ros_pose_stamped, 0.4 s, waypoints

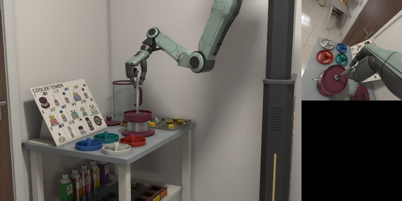R 584 -119 269, 0 0 -100, 59 81 0, 8, tips 19 37 148, 21 76 150, 8 52 90, -13 48 80. Camera -238 1842 548, 35 -92 -17, -93 -36 -1
pose: {position: {x: 0.5839, y: -0.1186, z: 0.2691}, orientation: {x: -0.308, y: -0.951, z: 0.000, w: 0.002}}
gripper: {position: 0.0078}
thumb: {thumb_x: 0.0190, thumb_y: 0.0370, thumb_z: 0.1484}
index: {index_x: 0.0207, index_y: 0.0755, index_z: 0.1500}
middle: {middle_x: 0.0080, middle_y: 0.0523, middle_z: 0.0895}
ring: {ring_x: -0.0134, ring_y: 0.0483, ring_z: 0.0796}

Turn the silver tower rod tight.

pose: {position: {x: 0.5839, y: -0.1185, z: 0.2691}, orientation: {x: -0.314, y: -0.949, z: -0.002, w: 0.001}}
gripper: {position: 0.0019}
thumb: {thumb_x: 0.0190, thumb_y: 0.0410, thumb_z: 0.1484}
index: {index_x: 0.0207, index_y: 0.0715, index_z: 0.1500}
middle: {middle_x: 0.0080, middle_y: 0.0530, middle_z: 0.0895}
ring: {ring_x: -0.0134, ring_y: 0.0488, ring_z: 0.0791}
